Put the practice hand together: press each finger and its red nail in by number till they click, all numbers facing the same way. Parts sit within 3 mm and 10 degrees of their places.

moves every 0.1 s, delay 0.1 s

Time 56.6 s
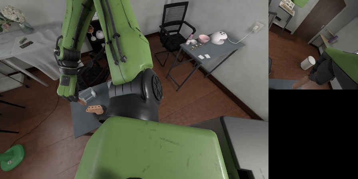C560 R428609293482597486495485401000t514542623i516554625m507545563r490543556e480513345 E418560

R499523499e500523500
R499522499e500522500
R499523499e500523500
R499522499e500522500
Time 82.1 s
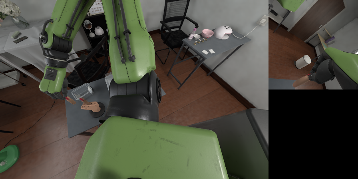C560 R424594289472595485494483402000t515541625i517553625m506545562r490543556e488507344 E418560

hold
R500499499
hold
hold
R500504500e501506500
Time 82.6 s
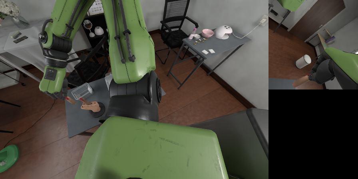C560 R424593289472595485494483402000t515541625i517553625m506545562r490543556e488507344 E418560

R500511500e501513500
R500518500e500519500
R500524500e499523501
R500525500e499524501
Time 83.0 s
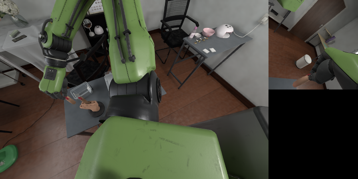C560 R424593289472595485494483402000t515541625i517553625m506545562r490543556e488507344 E418560

R500524499e500523501
R500523499e500523500
R500521499e500522500
R499516500e502519499
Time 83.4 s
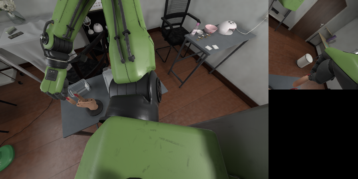C560 R424594289472595485494483402000t515541625i517553625m506545562r490543556e487508344 E418560

R499508500e502511499
hold
hold
hold
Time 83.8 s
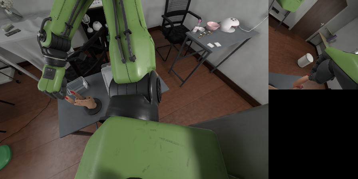C561 R424592289472595485494483402000t515541625i517553625m506545562r490543556e488507343 E418561

hold
R495501511500500497500
R491501521500500494500
R492502521500500494500
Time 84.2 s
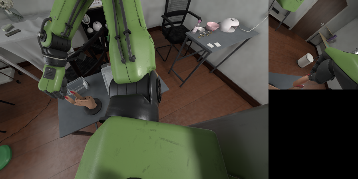C560 R423593291474595485494483402000t515541625i517553625m506545562r490543556e487507344 E418560

R496504514500500496500
R498505507
R500505503t504518493i503484493
R500504500
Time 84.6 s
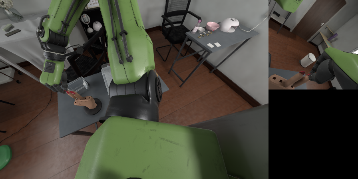C561 R421594298480597485493483402000t515541625i517553625m506545562r490543556e485508343 E418560

R500503499501500501500
R500504498i499483492
R500504498500501501500
R500504499500501501500
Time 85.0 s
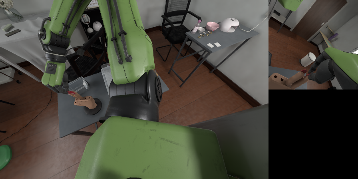C560 R421596297479597486493484402000t516541624i521553626m506545562r490543556e484508344 E418560

R500504500500500501500t506517493i502483493
R500504500
hold
hold
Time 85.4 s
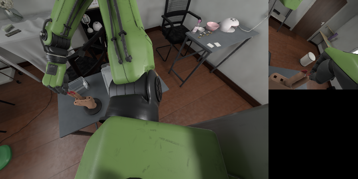C560 R421596297477596486493484402000t514543624i516554626m506545562r490543556e484509344 E418560

R500501501
R500498501500500499500
R499496500
R499495499
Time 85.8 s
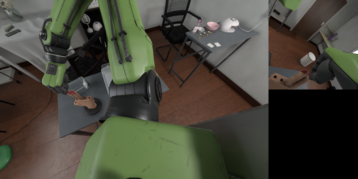C560 R421596297478597486493484402000t515542624i517554626m506545562r490543556e484508344 E418560

R500497499500500501500
R500499499
hold
hold
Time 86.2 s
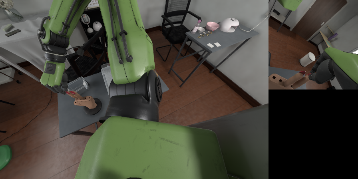C560 R421595297478596486493484402000t515542624i517554626m506545562r490543556e485508344 E418560

R501499502496500500500
R502499504494499501500
R502500504496499501500
R502501501
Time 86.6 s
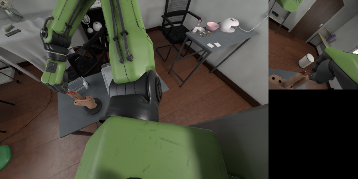C560 R421594298477596481493479402000t515542624i517554626m506545562r490543556e487511346 E418560

R501501498e499501500
hold
R500501499
hold
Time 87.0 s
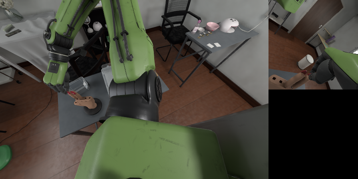C560 R421595298477595480494478403000t515542624i517554626m506545562r490543556e487512346 E418561

hold
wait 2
R500501499
R500502499
R500502499500500501500
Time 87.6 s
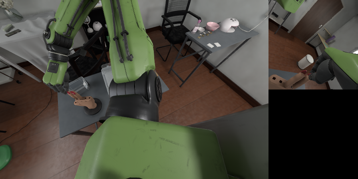C560 R421595297477595480494478403000t515542624i517554626m506545562r490543556e487512346 E418560

R500503499
R500503499500501501500
R499503499
Rt504516494i503482492
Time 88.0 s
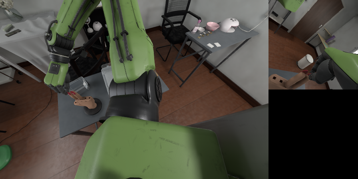C560 R421597297476595480493478403000t515542624i517554626m506545562r490543556e487513347 E418560

hold
hold
hold
hold
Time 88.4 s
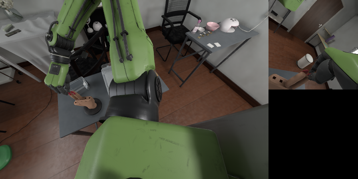C560 R421597297475595481493478403000t516541624i519553626m506545562r490543556e487513347 E418560

R499501500501500500500t505521491i502478489
R499503500t505522491i502477489
R500503500501501500500
R500503500i504478489
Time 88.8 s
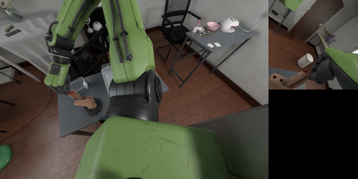C560 R421598297475595482493479402000t516541624i517553625m506545562r490543556e486513347 E418560

R500503500
R499504500
R499507502
R500510503
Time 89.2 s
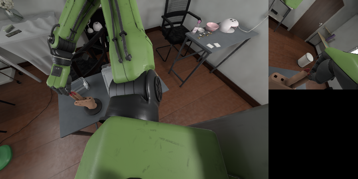C560 R421599297475595482492480402000t515542624i517553625m506545562r490543556e486513347 E418560

R500510503t503522490i504478489
hold
R499504500
R499499498
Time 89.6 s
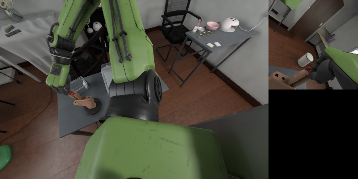C560 R420599298475595482492480402000t514544623i516555626m506545562r490543556e485513347 E418560

R500496498
R501495499
Rt503523490i504479491
R500496499500499500500
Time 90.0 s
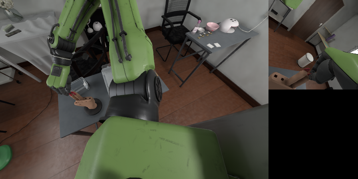C561 R421600297475595482492480402000t515542624i516554625m506545562r490543556e486514347 E418560

R500496499
hold
R500497499t502518492i503484493
R500498499t501506498i501494498
R500500499500501500500t500499500i500501500
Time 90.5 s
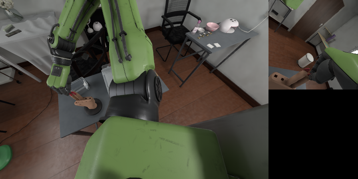C561 R421600297475595482493480402000t515542624i516553626m506545562r490543556e486513347 E418560

Rt500498500i500502500
Rt500497500i499503500
Rt500497500i499504500
Rt501492500i499508500m500499505r500498504
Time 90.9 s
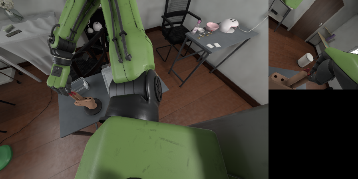C560 R421600297475595482492480402000t514539625i516556626m506545562r490543556e486514347 E418560

Ri499506500m500499504r500499505
Rm500499508r500499506
Rt500498500m500500505r500499506
hold
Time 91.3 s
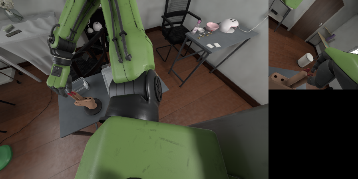C560 R421600297475595482492480402007t515531625i515562626m506544567r490542561e486514347 E418560

Rm500500502r500499503
R500496500m500500502e501497501
R500489500m500500502r500500501e501490501
R500482500m500500502e500483500
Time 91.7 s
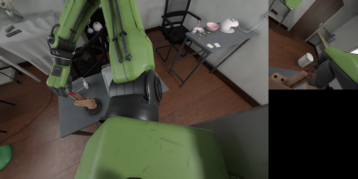C561 R421600297475595482492480402007t515531625i515563626m506544572r490540565e486514347 E418561

R501477499e501479500
R501472499m500500502e502476499
R501473500e501476499
R501478501e500478500
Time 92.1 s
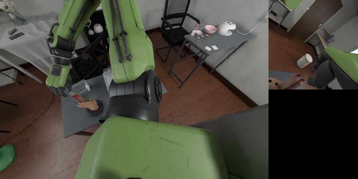C560 R421598297475595482492479402007t515531625i515563626m507544574r490540566e486513347 E418560

R501479500e500479501
R500477500e501478500
R501476500e501478500
R501477500e500478500
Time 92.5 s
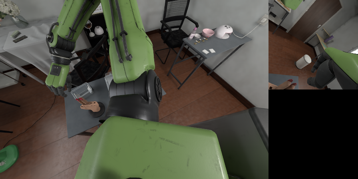C561 R421598297475595482492479402007t515531625i515563626m507544575r490540566e486513347 E418560

R501479500e500479501
R501484500e499482502
R500491500
hold
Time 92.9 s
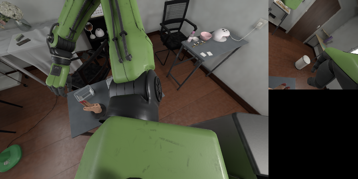C560 R421599297475595482492480402007t515531625i515563626m507544575r490540566e486514347 E418560

hold
R500499500
hold
hold
R500505507497502498500
